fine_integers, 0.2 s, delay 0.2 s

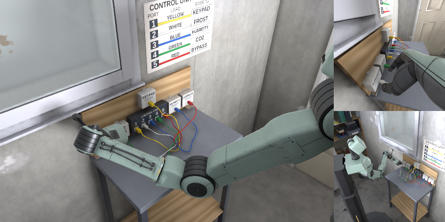R 581 484 127, 57 23 -79, 32 -95 -4, 29, tips 19 23 149, 19 90 150, 8 53 89, -13 48 80. Base. Camera -260 513 834, 78 -25 -58, -32 -95 -1
58111,48369,12669,-28092,-4496,-9512,2929,1888,2284,14862,1938,8987,15006,794,5258,8912,-1341,4837,7951,0,0,0

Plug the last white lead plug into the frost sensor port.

53703,48245,16092,-26399,-8423,-8907,3097,1896,2156,14862,1911,9082,15000,826,5280,8889,-1339,4838,7962,0,0,1
